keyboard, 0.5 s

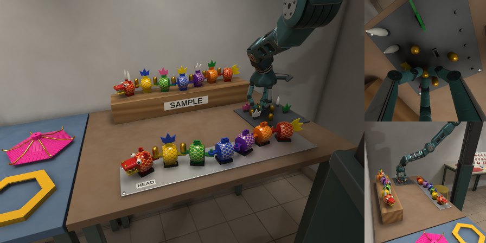R 300 369 791, 0 100 0, -67 0 -74, 12, tips 0 -15 152, 13 7 152, -11 7 152. Base. Camera 1187, -2 47 88, 100 5 0

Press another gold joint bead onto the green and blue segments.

> a44 r57 s44 q9 l2 x12
